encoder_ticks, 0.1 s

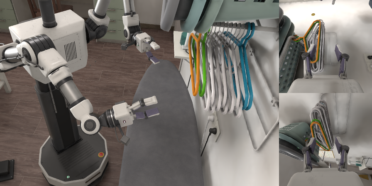R joints 127 -9 71 129 -73 -36, 770 15 1445, 48 84 25, 0 29 -96, 60. L joints 167 11 142 -18 66 83, 561 227 1449, 97 -23 5, 7 7 -100, 60. Torso joints 837. Camera 1129 -423 2043, -51 51 -69, 66 74 6
3489,1945,2857,3515,1220,1641,60,3954,2169,3660,1849,2798,2989,60,837

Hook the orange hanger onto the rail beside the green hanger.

done
